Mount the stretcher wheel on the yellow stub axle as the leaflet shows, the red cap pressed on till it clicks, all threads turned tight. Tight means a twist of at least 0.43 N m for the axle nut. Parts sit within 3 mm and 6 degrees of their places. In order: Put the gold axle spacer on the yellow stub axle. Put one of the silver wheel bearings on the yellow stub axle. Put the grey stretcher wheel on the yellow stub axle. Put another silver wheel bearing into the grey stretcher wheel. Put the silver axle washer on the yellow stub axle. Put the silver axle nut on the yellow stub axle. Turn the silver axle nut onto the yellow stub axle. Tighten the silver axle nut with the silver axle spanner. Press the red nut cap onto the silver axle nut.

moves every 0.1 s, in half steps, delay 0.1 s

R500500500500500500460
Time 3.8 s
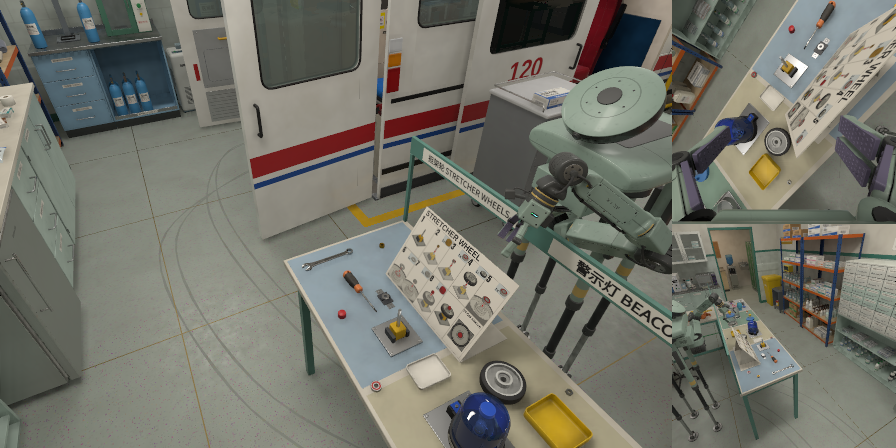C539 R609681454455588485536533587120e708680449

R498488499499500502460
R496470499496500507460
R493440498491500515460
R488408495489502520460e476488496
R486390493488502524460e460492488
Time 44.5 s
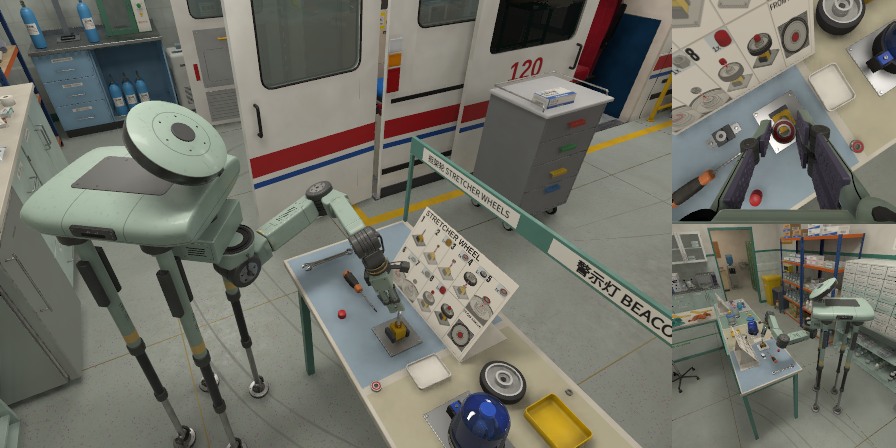C539 R542734454540592496491500400031e486699538

R510514499
R504518501
R500522500
R500524500
R500524500
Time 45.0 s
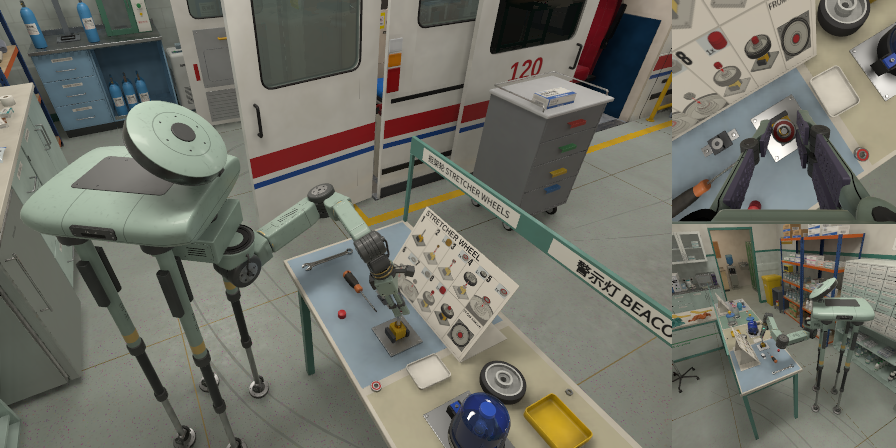C539 R545738453540591496491500400031e486701537

R500520500
R500510500
R498506501500500500510
R500504500500500500506
R500502500
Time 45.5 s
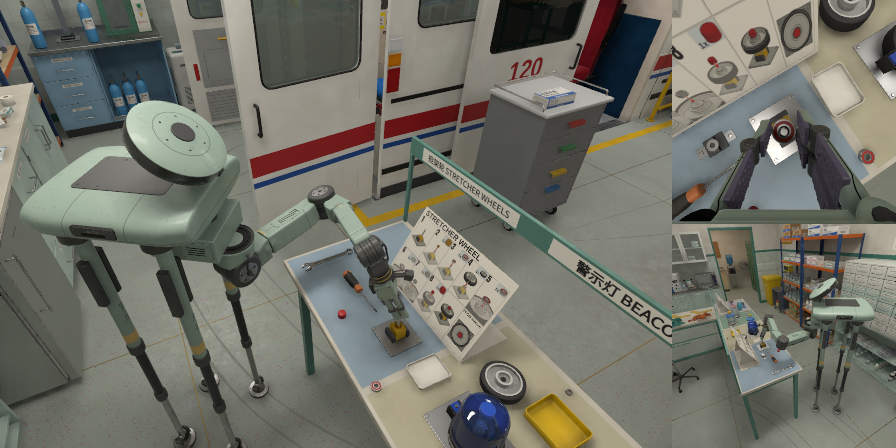C539 R545742453541591496491500400033e486703538

hold
hold
R500500500501500504500
R500498500501500510500
R502496499501500520500
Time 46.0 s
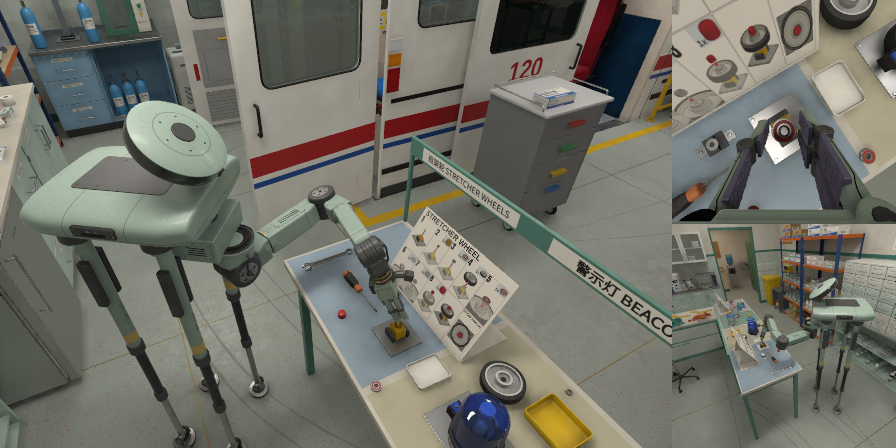C539 R545742453539592497491500400037e487703538

R502494499503500526500
R500492500504500530500
R500492500502500532500
R500492500502500532500e520480468
R500492500502500531500e515468469
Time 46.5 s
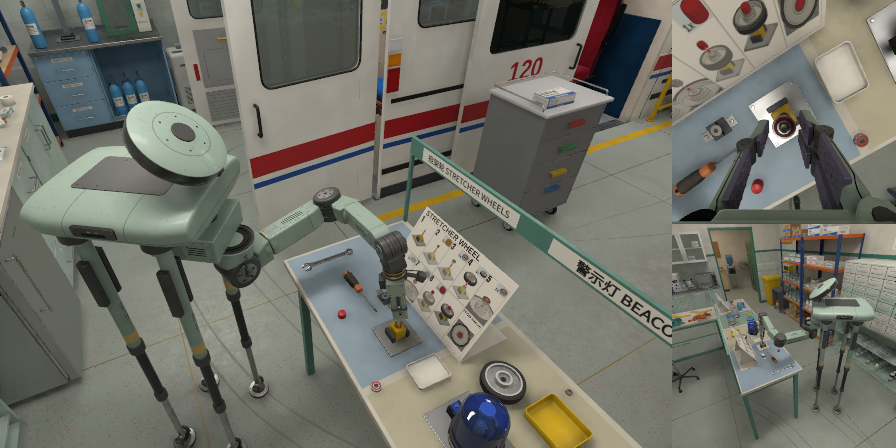C539 R545740453514599498491499400037e491701531

R500494500502500522500e510474477
R500496500502500514500
hold
hold
hold
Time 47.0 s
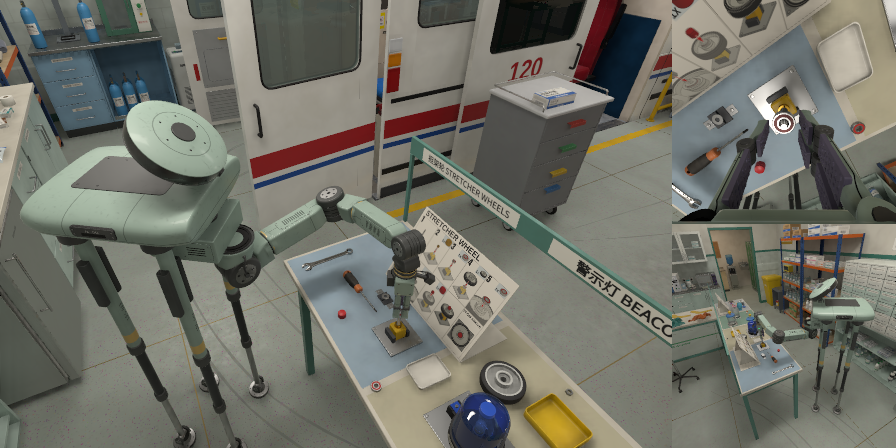C539 R545739453500600500491500400037e494696526

R500500500500500500483
hold
hold
hold
hold
hold
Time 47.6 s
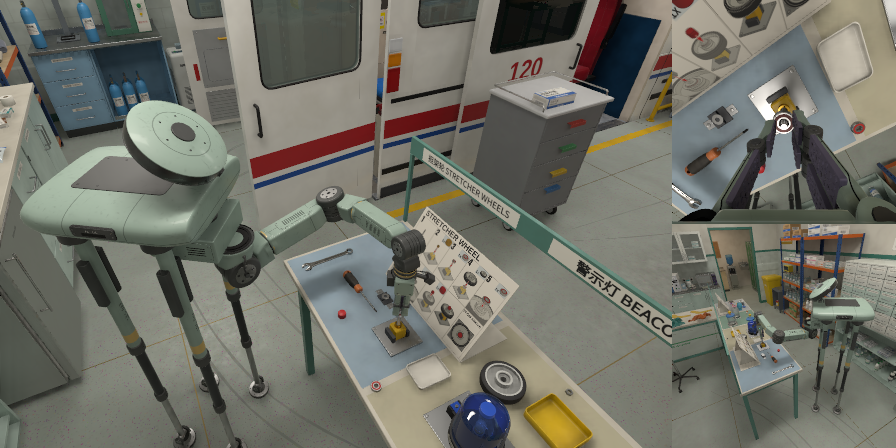C539 R545739453500600500491500400020e494696526

R500506500
R500520500
R500532500
R500538500
R500546500
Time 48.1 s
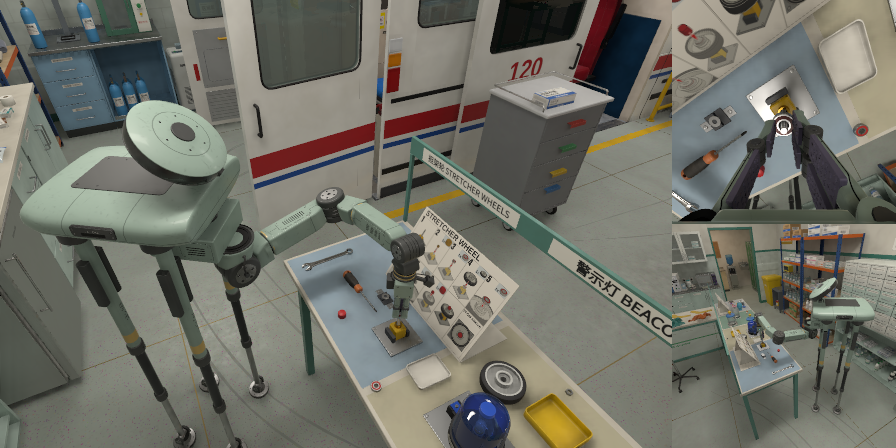C539 R545742453500600500491500400020e494698526

R500554500
R500554500
R500550500
R500542500
R500534500
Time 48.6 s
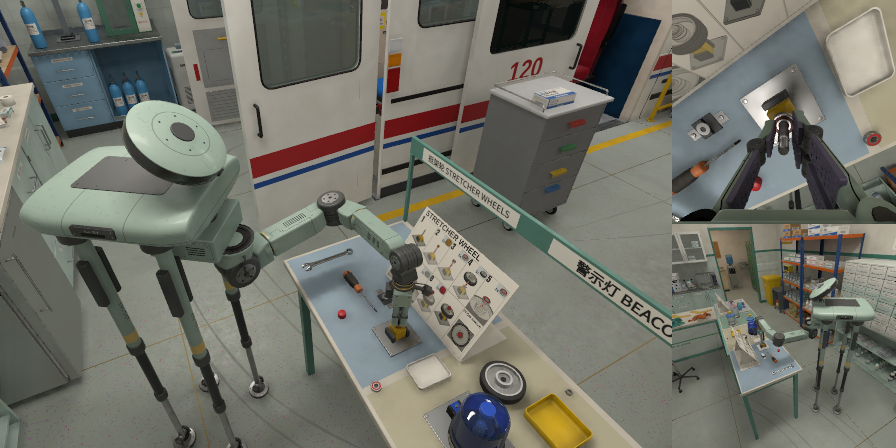C539 R545752453500600500491500400020e495702527

R500530500
R500532500
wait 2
R500512500
R500488500
R500448500
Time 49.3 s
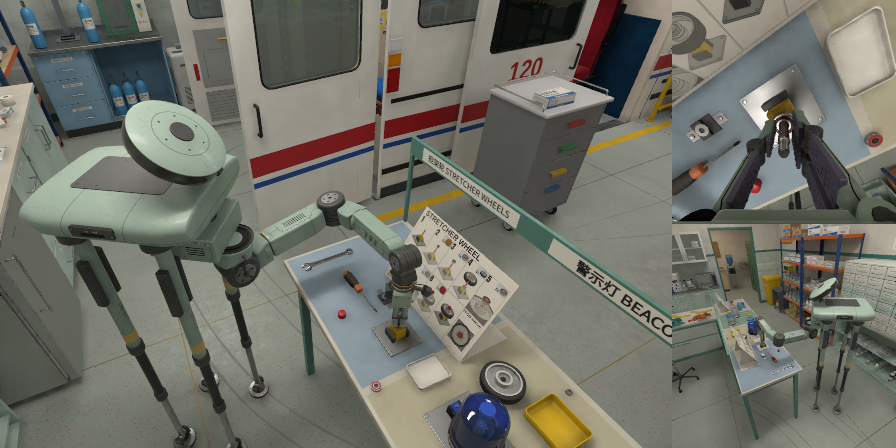C539 R545752453500600500491500400020e495703528

R503410497499500498500
R518414481499504490500
R538442463499506480535
R563468442497508472500
R581482429496510468500
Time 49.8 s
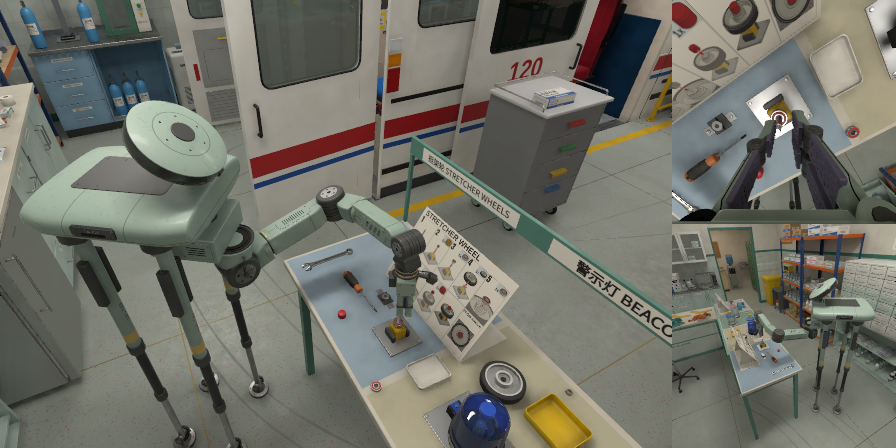C539 R549736450507600499489500401021e495694523

R592496424495510466500
R595506427495510464500
R599512428494510462500e526522456
R600518432492510463500
R601524438491510465500
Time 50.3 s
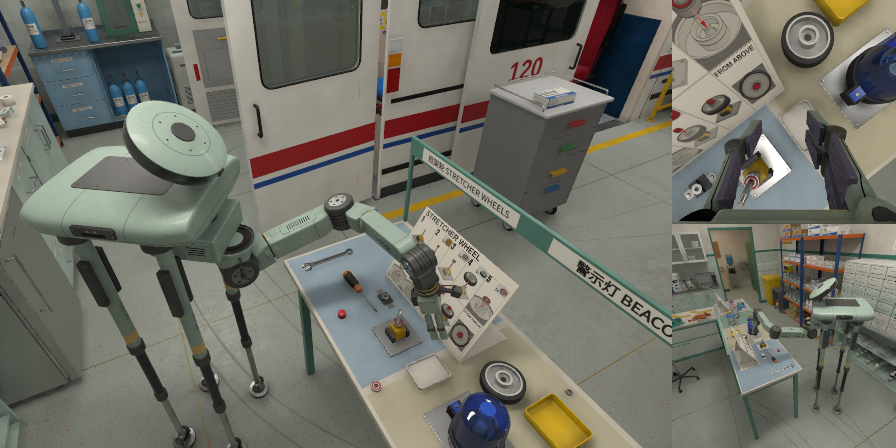C539 R572735431535593493481500402055e502694510

R603528442492512469500
R600534447494512479500
R601538451497510488500
R602546456498510494500
R594550465499510496500
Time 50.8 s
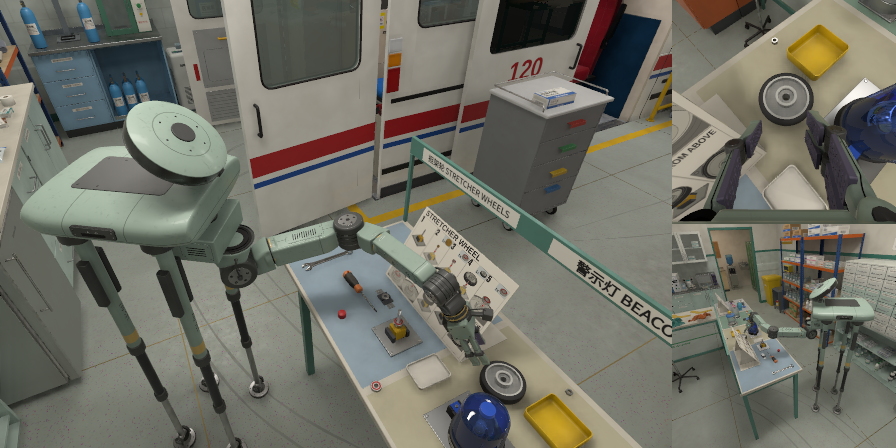C539 R598742416552584484471500404055e509703495

R572546477499508496500
R546538486499506498500
R523522494
hold
hold
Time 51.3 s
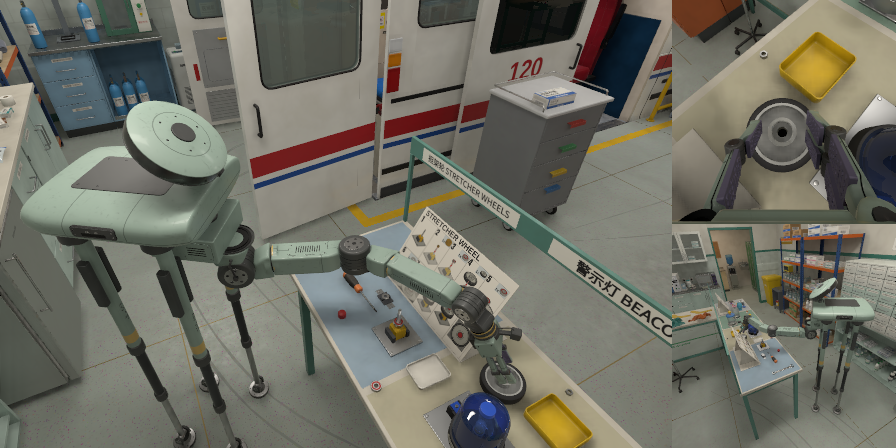C539 R614752410551584481465500406055e512710478

hold
R500510500
R502520501
R502530501
R502534501
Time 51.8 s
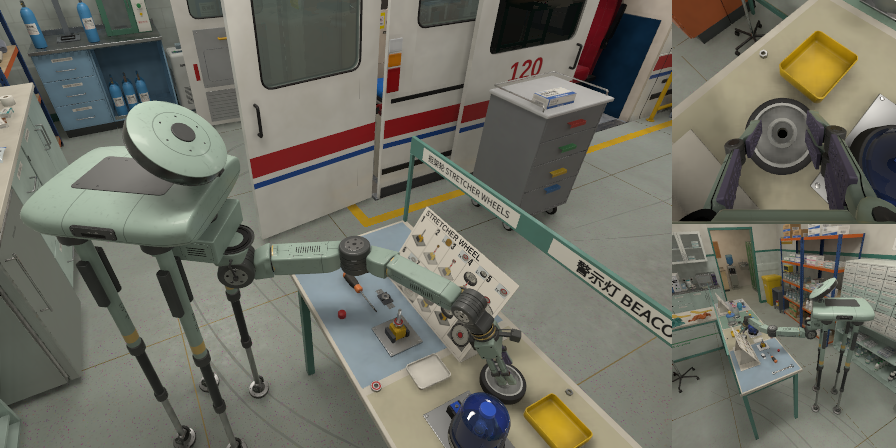C539 R614754410552583481465500406055e512711478

R500532500
R501524502
R501514502
R500508500
hold
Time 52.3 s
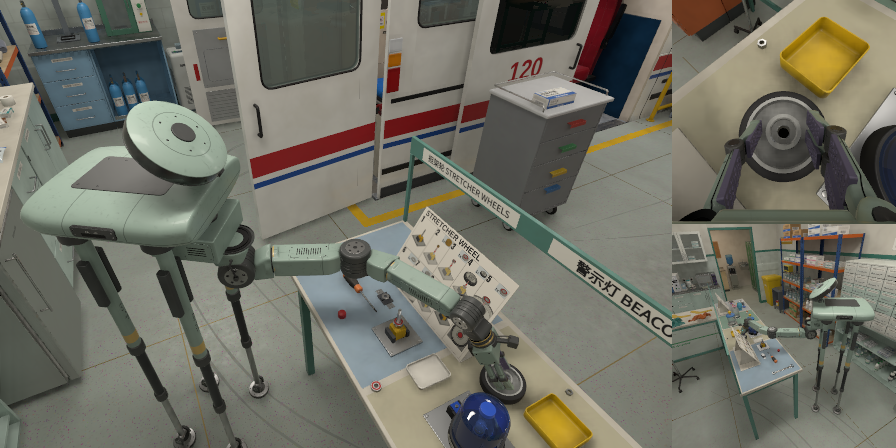C539 R614760410552583481466500406055e512714479

hold
R500500500500500500481
hold
hold
hold
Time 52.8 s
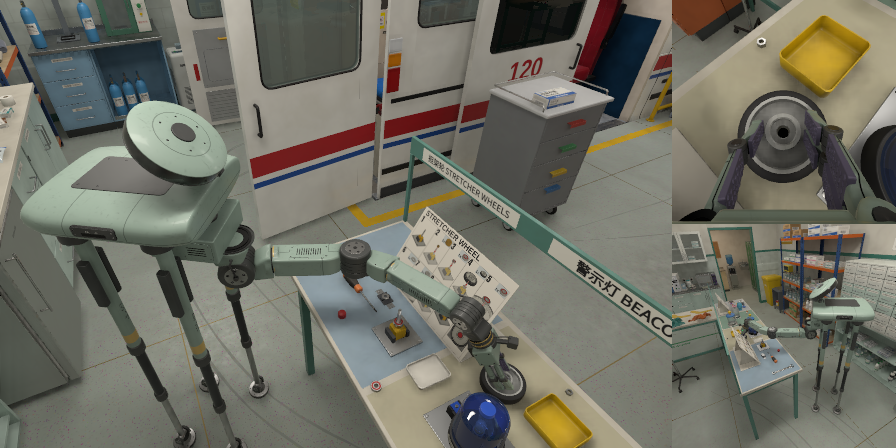C539 R614761410552583481466500406047e512714479

hold
hold
hold
hold
R500482500
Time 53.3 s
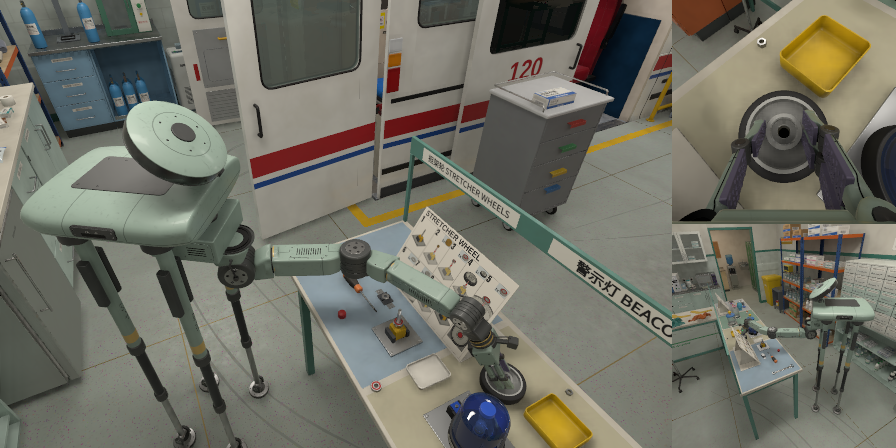C539 R614761410552583481466500406045e512714479

R498460501
R488424501500498500500
R472402503500496500500
R450400507500496500500
R430408510500496500500
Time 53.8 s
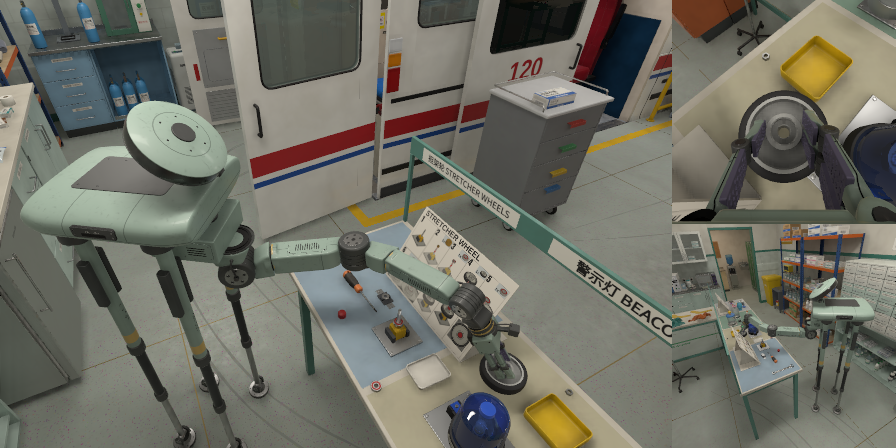C539 R610745411552583482467500406045e511707480

R416428518500496500500
R407440525500496500500
R403454534500496500500
R401462541501496502500
R399472549501496502500
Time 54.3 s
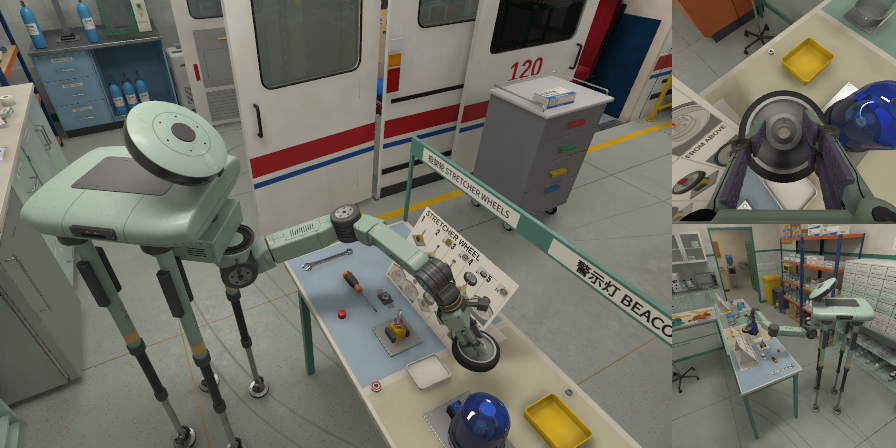C539 R588729417554583484471500404045e506696499

R399476556501496502500e462484583
R405484562501494502500
R406488568
R412494573501496502500
R415498578501496502500
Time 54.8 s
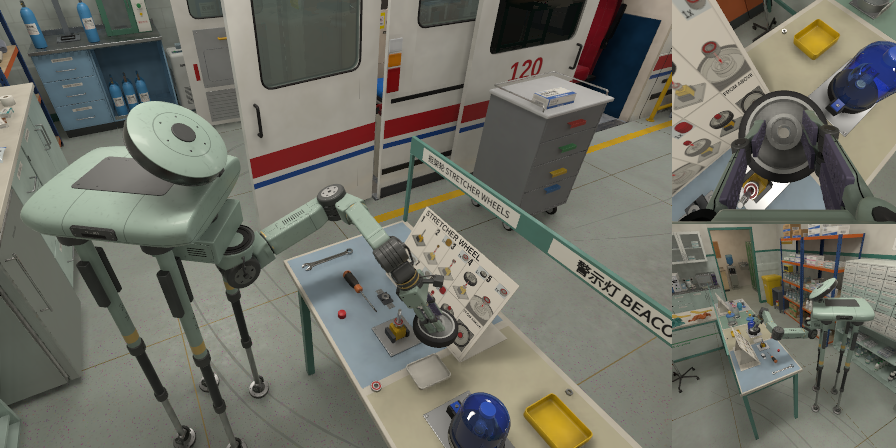C539 R563724432554583486474500403045e496691520

R421502583501494502500
R427504583
R447504564498496501500
R464504545
R483502521
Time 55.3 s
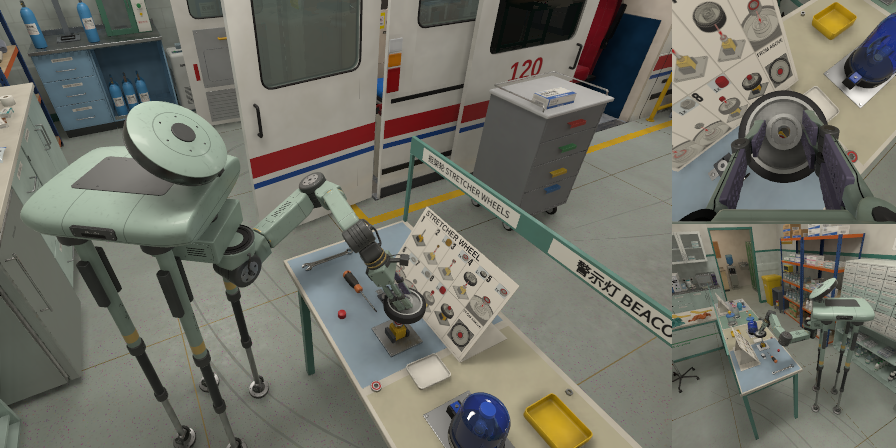C539 R546725451555583487478500402045e480692540

hold
hold
R500498500
hold
R499504502
R499512504
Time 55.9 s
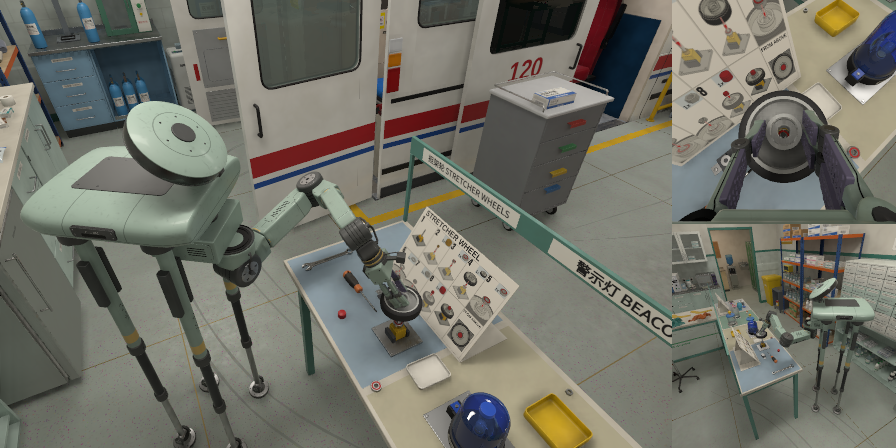C539 R544725453554583488478500402045e478693543

R501520504
R500526500
R498530499
R498534501
R501542502
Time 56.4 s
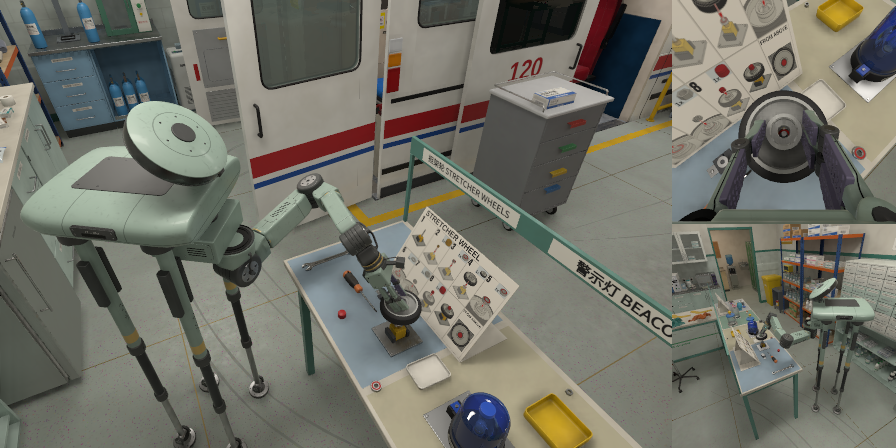C539 R544731453554583488478500402045e478696544

R500548500
R498546499
R498532501
R498522501
R500516500
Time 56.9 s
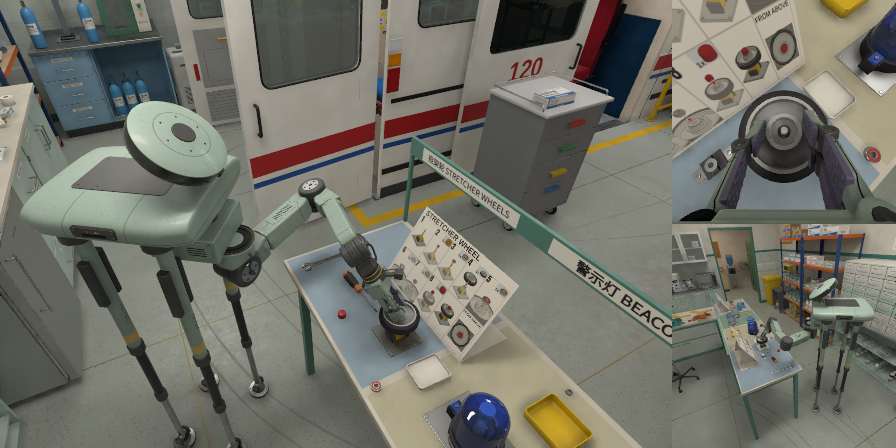C539 R544742454554583488478500402045e478701545

R500510500
R500504500500500500510
R500504500501500502508
hold
hold
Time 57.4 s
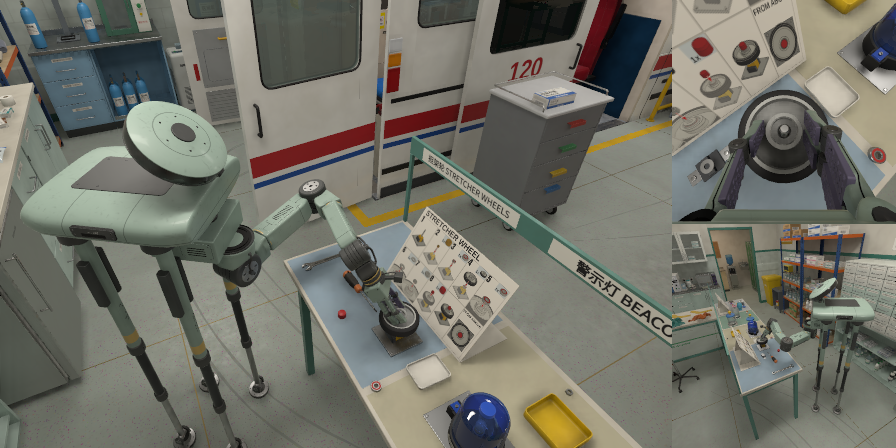C539 R544745454554583488478500402053e478702545

hold
hold
R500480500
R498462499500500500492
R482452486501504502500
R465458470502508506500
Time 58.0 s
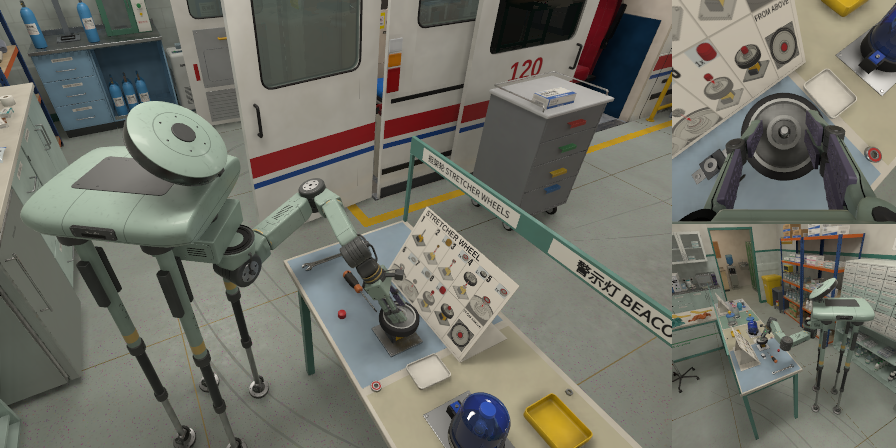C539 R544741454554583488478500402053e478700545

R446482446502512508500
R435510426502514508500
R438536413504514507500
R449548408504514509500
R464556404503514510500
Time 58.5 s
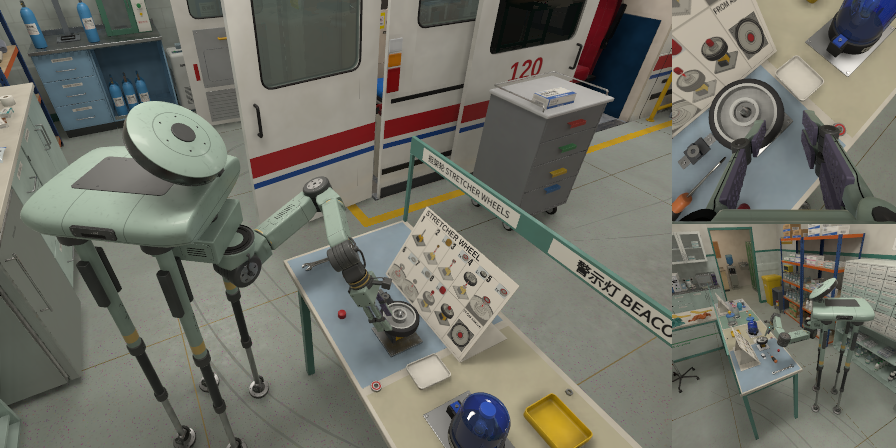C539 R531739439548586484469500405045e485695537

R477560407503514510500
R488568406503514510500
R496566416502514508500
R499554434502512506500
R499536459501508504500
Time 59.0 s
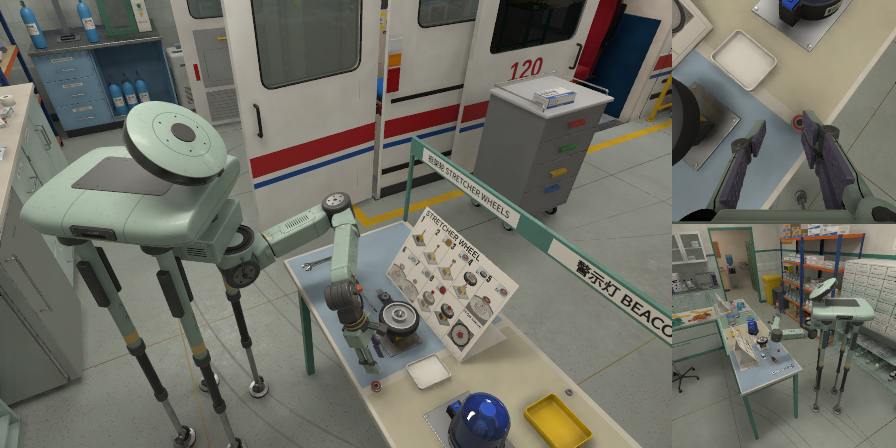C539 R525755415539591482457500410045e500698516

R499518480
hold
hold
hold
R500500500
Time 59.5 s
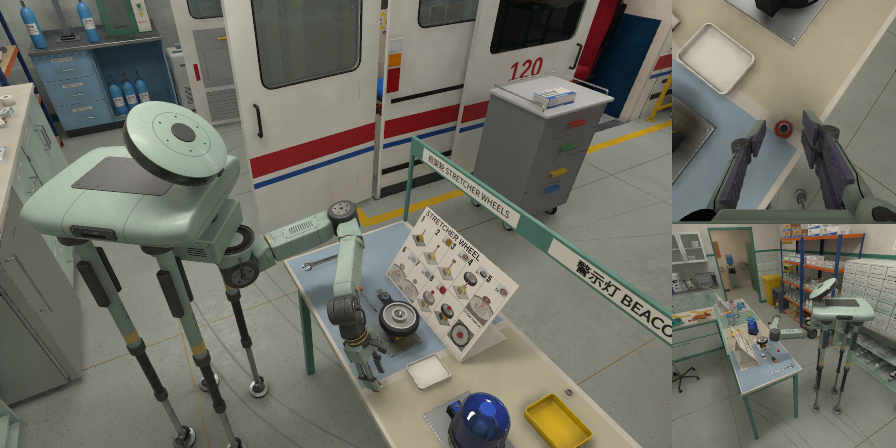C539 R525760409536591481454500411045e503701511

R500504500
R502518499
R502532499
R502540499
R500536500
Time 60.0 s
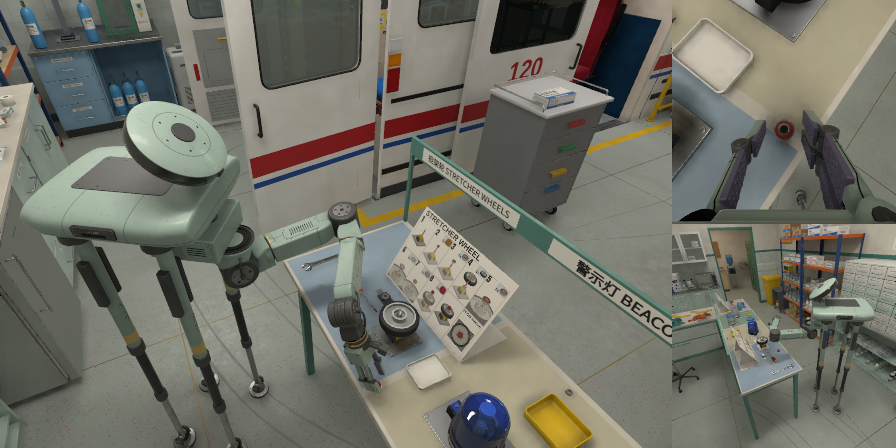C539 R525764409536591481454500411045e504702511

R500524500
hold
R500502500
R500502500500500500482
hold
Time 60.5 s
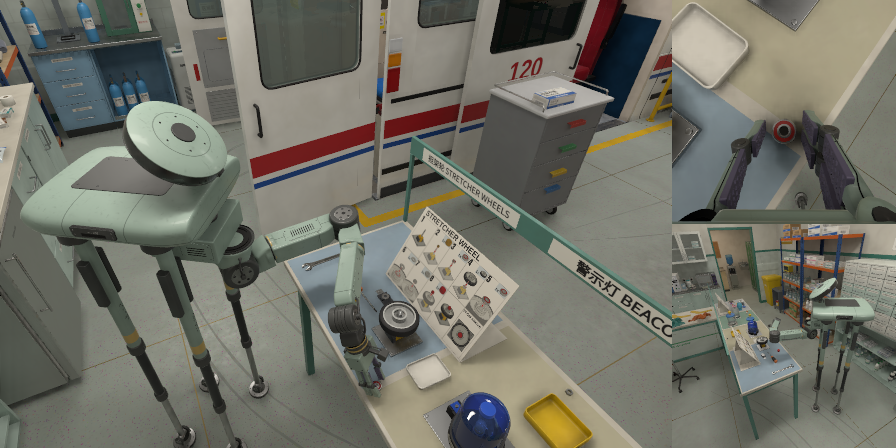C539 R525769409536591481454500411045e504705511

hold
hold
hold
hold
hold
hold
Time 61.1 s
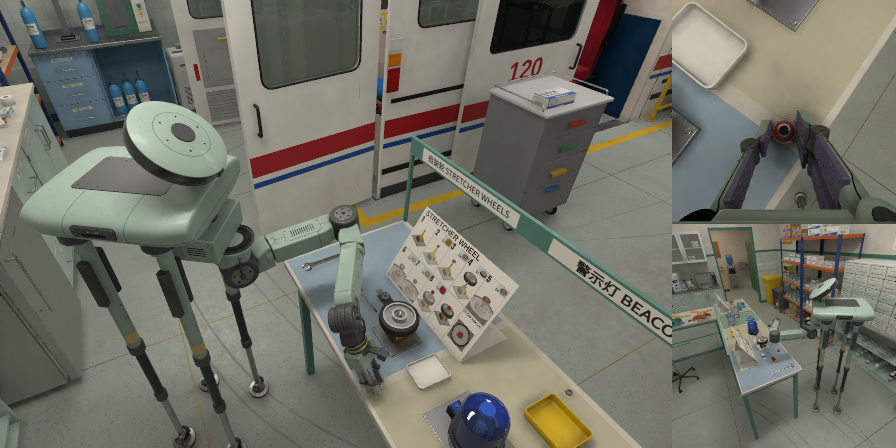C539 R525769409536591481454500411030e504705511

R500486500
R503468503
R507446519500496500500
R513432540500492500500
R520424559500488500500
R523424571500486500500e465474555
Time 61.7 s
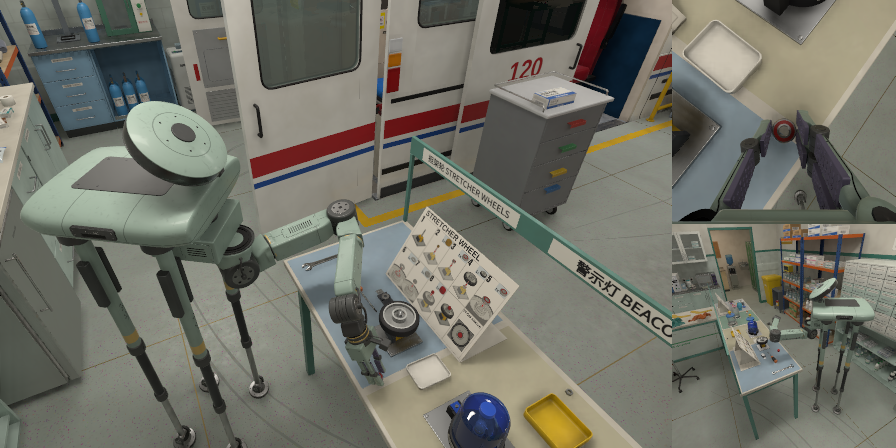C539 R527759413537591482456500410030e502700514

R525428578501486502500
R525434580501486502500
R527440586502486499500
R528448590502484499500
R529458594500486500500
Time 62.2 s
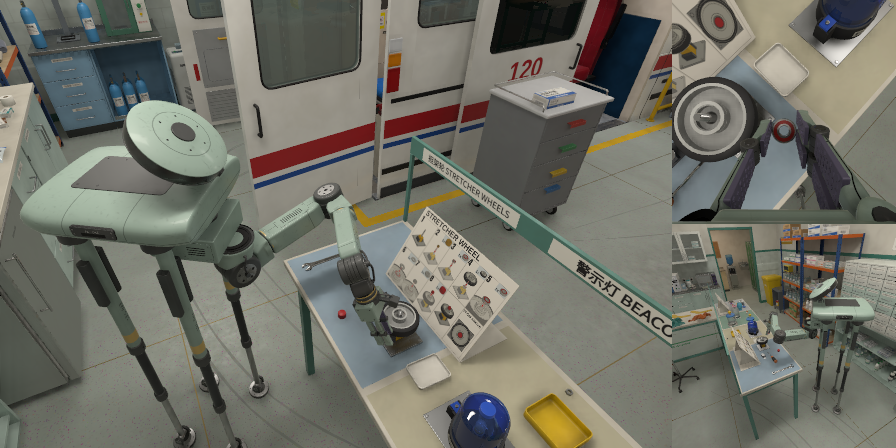C539 R533741433538591486468500405030e491694529

R528468592500486500500
R524482574502490499500
R515492550502492499500
R509500525
hold
